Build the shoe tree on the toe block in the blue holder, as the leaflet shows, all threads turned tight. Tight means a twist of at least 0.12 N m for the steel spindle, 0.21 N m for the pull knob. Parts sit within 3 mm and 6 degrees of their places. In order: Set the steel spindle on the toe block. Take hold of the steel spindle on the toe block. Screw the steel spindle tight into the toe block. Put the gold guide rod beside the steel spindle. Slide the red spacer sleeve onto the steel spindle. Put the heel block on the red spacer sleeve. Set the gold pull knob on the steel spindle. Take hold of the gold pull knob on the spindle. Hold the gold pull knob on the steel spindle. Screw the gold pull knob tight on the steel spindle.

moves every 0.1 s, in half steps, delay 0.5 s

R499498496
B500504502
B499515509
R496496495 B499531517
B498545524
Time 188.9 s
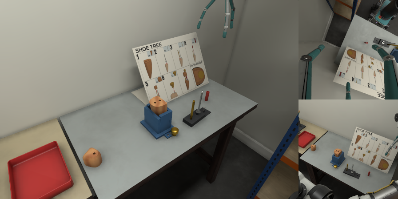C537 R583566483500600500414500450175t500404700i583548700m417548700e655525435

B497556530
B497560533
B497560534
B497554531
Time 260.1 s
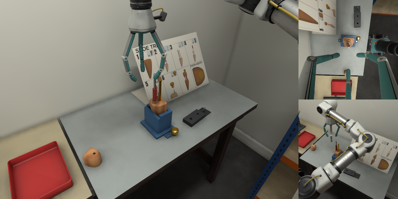C537 R493577386502600498519498402066t500460700i534520700m466520700e582519409

R411588427501438504500
R411590427501438504500
R414592428501438502500
R419594432501442502500
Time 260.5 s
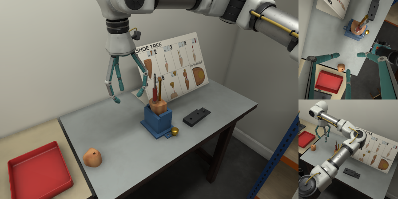C537 R478589375502600499549498413068t500460700i535520700m465520700e565524405

R425592437501448502500
R438586448501462504500e444548452
R450578459501476504500
R469562472501488502500
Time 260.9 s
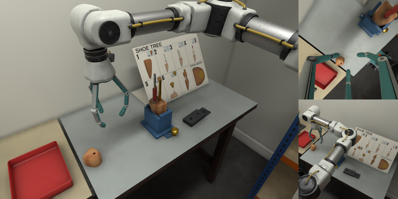C537 R464603364501600500576499435068t500460700i535520700m465520700e551532398

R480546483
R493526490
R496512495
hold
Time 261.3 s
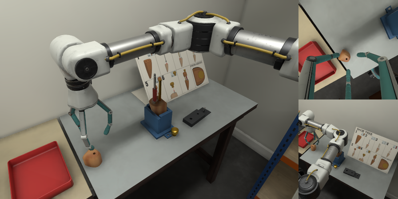C537 R452618354501600500590499457068t500460700i535520700m465520700e538541388

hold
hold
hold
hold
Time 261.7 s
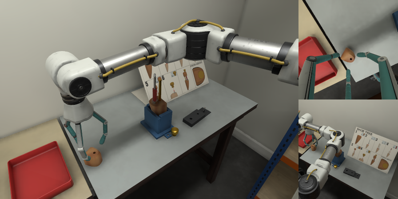C537 R449625352501600500592499461068t500460700i535520700m465520700e534546385

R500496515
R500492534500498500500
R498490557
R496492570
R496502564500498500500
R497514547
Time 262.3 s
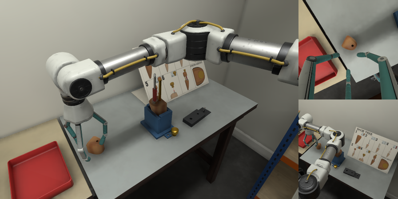C537 R449626352500600500592500461068t500460700i535520700m465520700e534546385

R499526525
R499536511
R501548502e499522496
R499556498
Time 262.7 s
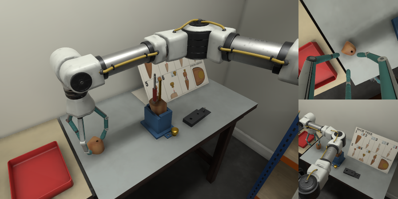C537 R449625359500600500592500461068t500460700i535520700m465520700e536546386

R501552498
R501542496
R501524498
hold
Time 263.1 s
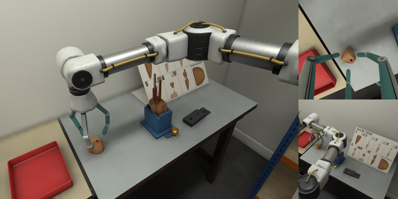C537 R448628365500600500592500462068t500460700i535520700m465520700e537548387

R499502498
hold
hold
hold
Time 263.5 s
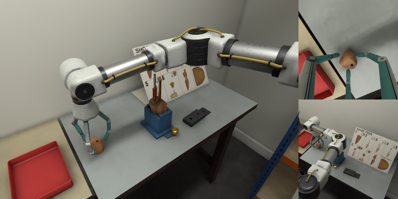C537 R448637365501600500592499462068t500460700i535520700m465520700e537552387

Rt500503500i497498500m503498500
Rt500509500i492496500m507495500
Rt500502500i498499500m502499500
Rt500506498i492496498m508495498
Rt500503500i498498500m502499500
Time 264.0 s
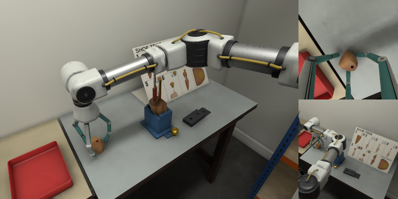C537 R448638365500600500592500462068t500460700i535520700m465520700e537553387

Rt500505500i496497500m504498500
Rt500503501i501501501m499501501
Ri496498499m504498499
Rt500506498i490494497m510494497
Rt500511496i483490495m517490495
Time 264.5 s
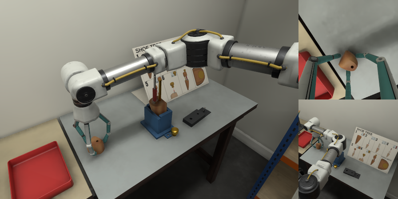C537 R448638365500600500592500462057t500465699i530517699m470517699e537553387

Rt500512496i483491495m517491495
hold
hold
R501480498t500510498
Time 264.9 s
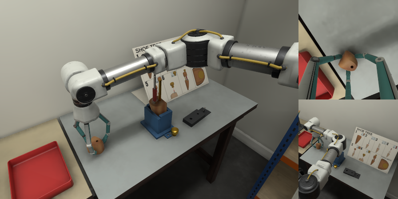C537 R448638365500600500592500462049t500470700i527516699m473515699e537553387

R501460498500502500500
R509430502501514502500
R519406507500530500500
R534390515500552500500e530440531
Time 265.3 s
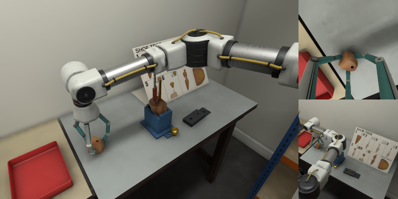C537 R448638365500600500592500462046t500472698i526515699m474515699e537553387

R544386520500570500500e536436535
R554388526500584500500e548436540
R559392528499592498500e551442539
R564394531499594498500e555444538
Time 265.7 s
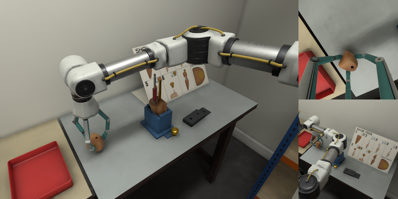C537 R449632366500600500591500459046t500472698i526515699m474515699e538551387

R568398532499594498500e557446535
R571402533501594498500e562444533
R573404534501596498500e564446531
R574406536501596498500e567444528
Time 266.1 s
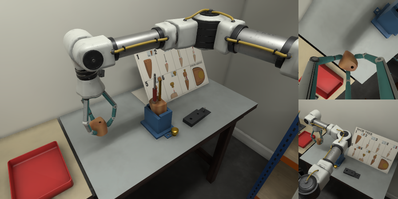C537 R456614369499600500570501428046t500472698i526515699m474515699e544541393

R578408537499596498500e571446527
R578410537499594498500e576448525
R581412538499594498500e580446522
R583414540501594498500e580450522
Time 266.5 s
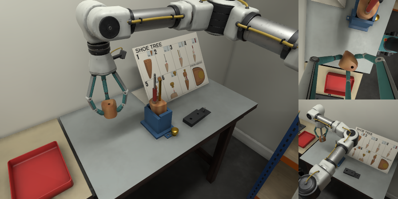C537 R466599375500600500525500403046t500472698i526515699m474515699e554532400

R585418541501594498500e582452515
R588424542502588499500e588460515
R590436542502578499500e588466513
R586456543500558500500e586480514
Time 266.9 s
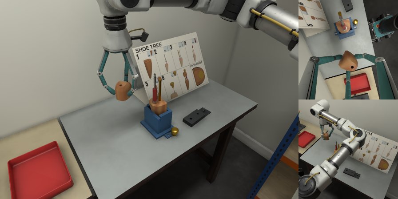C537 R479584381500600500473500404046t500472698i526515699m474515699e565523404

R580478536499538498500
R561500530499520498500
R544510520
R524510510
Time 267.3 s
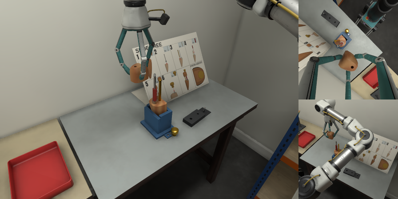C537 R492572388501600500430501429046t500472698i526515699m474515699e579515407

hold
R504500499
hold
hold
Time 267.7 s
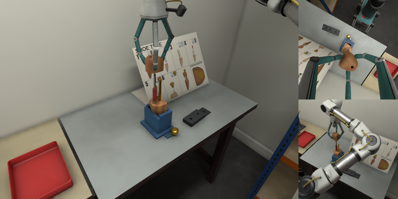C537 R504569395501600500416501446046t500472698i526515699m474515699e592512409

hold
hold
hold
hold
R501500498501500502500
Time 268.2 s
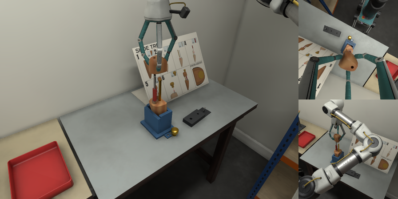C537 R507570396501600500416501446046t500472698i526515699m474515699e595514410

R501504498498500507500
R503510497497502509500
R504512499497500509500
R504512499498500509500
R504512499498500509500
R503512497498500507500
R505512496
R503512497499500502500
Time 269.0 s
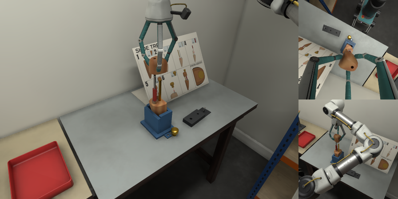C537 R507571396499600499416499446046t500472698i526515699m474515699e597515410

R503512497
R501512498i482491495m517492495
R499510498501500498500
R495510497502500493500
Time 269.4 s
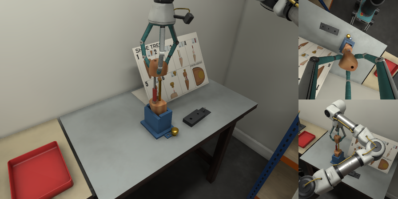C537 R507573396494600498416494446046t500472698i526515699m474515699e600517411

R493510496503500489500
R492510494503500489500
R494512495
R496512495
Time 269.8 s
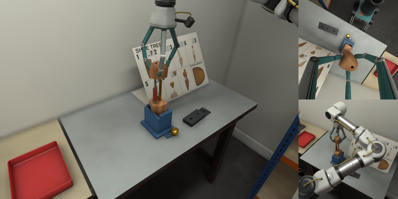C537 R508576396493600497416493446046t500472698i526515699m474515699e602519412

R499512496502500499500
R499512496
R499512496
R501510498
